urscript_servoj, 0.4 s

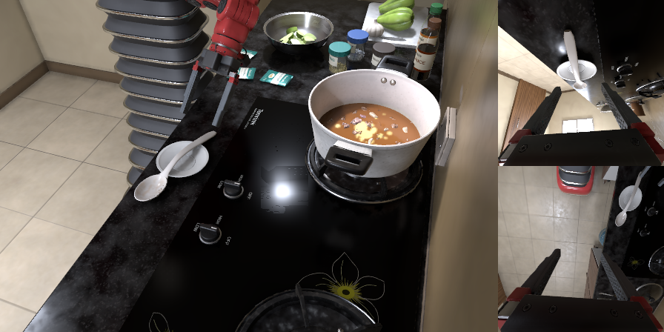R joints 6 37 -23 4 16 -40 45, 601 116 380, 0 0 -100, 0 100 0, 80. L joints 80 -2 21 33 86 -31 -55, 356 389 95, 68 -16 -71, 23 97 1, 80. Torso joints 875. Camera 1010 768 665, -66 -27 -70, -34 94 -4
servoj([0.1019, 0.6385, -0.3935, 0.0695, 0.2778, -0.6939, 0.7929]) # right
rq_move(0) # right
servoj([1.3991, -0.0271, 0.3598, 0.5741, 1.5034, -0.5360, -0.9549]) # left
rq_move(0) # left
set_torso([0.875])

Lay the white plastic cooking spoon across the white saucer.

servoj([0.1035, 0.6380, -0.3944, 0.0697, 0.2770, -0.6935, 0.7925]) # right
servoj([1.4982, 0.0069, 0.3962, 0.5727, 1.6638, -0.5578, -0.9524]) # left
